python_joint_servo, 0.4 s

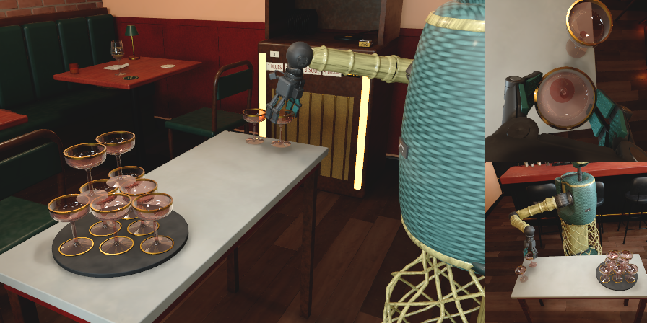R joints 122 115 64 127 65 90 57, 437 -685 139, 24 -24 -94, -70 -71 0, 88. Torso joints 603. Base. Camera 464 915 621, 7 -92 -38, -100 -6 -2
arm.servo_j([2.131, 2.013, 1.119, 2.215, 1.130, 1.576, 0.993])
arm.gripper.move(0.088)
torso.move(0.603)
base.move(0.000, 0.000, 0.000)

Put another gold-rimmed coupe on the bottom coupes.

arm.servo_j([2.166, 1.838, 1.070, 2.301, 1.182, 1.619, 1.219])
arm.gripper.move(0.084)
